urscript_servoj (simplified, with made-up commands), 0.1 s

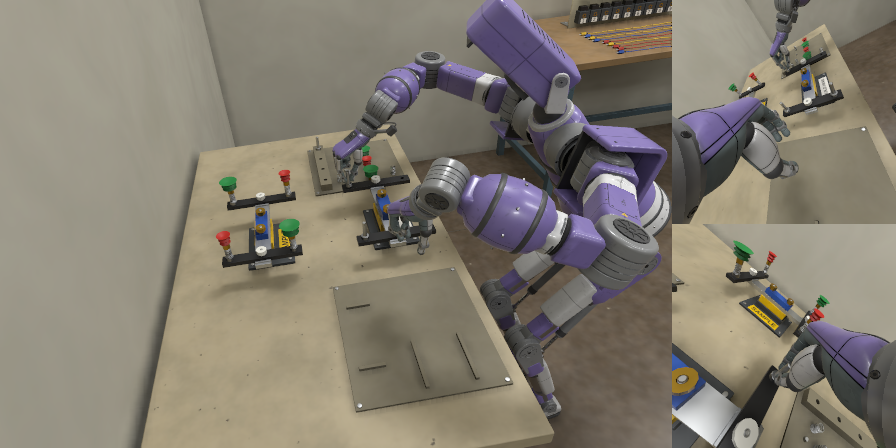R joints 135 57 -100 111 66 -60 52, 579 -189 101, 7 2 -100, 98 17 7, 0, tips 15 37 125, 16 57 125, 7 44 64, -10 42 57. L joints 135 65 -81 94 119 -79 -35, 506 247 196, 0 0 -100, -38 93 0, 42, tips 15 -18 124, 24 -75 126, 6 -75 125, -10 -40 66. Torso joints 345. Base. Camera 706 982 825, -5 -80 -60, -99 13 -9
right: servoj([2.3629, 0.9975, -1.7454, 1.9389, 1.1506, -1.0430, 0.9157])
right: rq_move(255)
right: set_thumb([0.015, 0.037, 0.125])
right: set_index([0.016, 0.057, 0.125])
right: set_middle([0.007, 0.044, 0.064])
right: set_ring([-0.010, 0.042, 0.057])
left: servoj([2.3528, 1.1337, -1.4202, 1.6468, 2.0683, -1.3838, -0.6144])
left: rq_move(144)
left: set_thumb([0.015, -0.018, 0.124])
left: set_index([0.024, -0.075, 0.126])
left: set_middle([0.006, -0.075, 0.125])
left: set_ring([-0.010, -0.040, 0.066])
set_torso([0.345])
set_base([0.000, 0.000, 0.0000])

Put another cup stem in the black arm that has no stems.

right: servoj([2.3579, 0.9981, -1.7464, 1.9402, 1.1443, -1.0394, 0.9182])
right: set_thumb([0.016, 0.044, 0.122])
right: set_index([0.017, 0.050, 0.123])
left: rq_move(145)
left: set_thumb([0.015, -0.019, 0.124])
set_base([0.000, 0.000, 0.0003])
